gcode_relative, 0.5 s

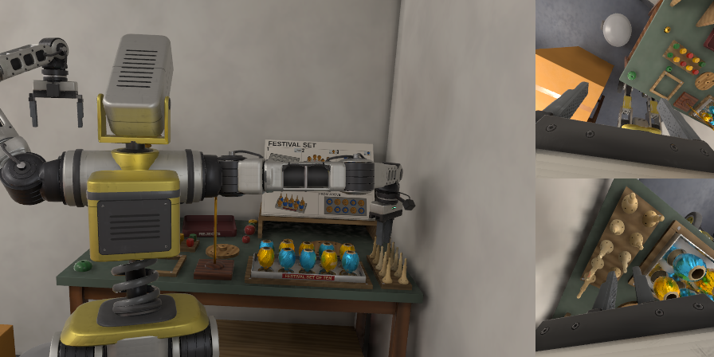R 152 -716 108, 0 1 -100, -47 88 0, 26. L 430 222 423, 0 0 -100, -2 -100 0, 110. Base. Camera -972 -20 547, 94 -27 -20, -27 -96 4

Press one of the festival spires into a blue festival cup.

T1 G91 G1 X0.9 Y0.5 Z-34.3
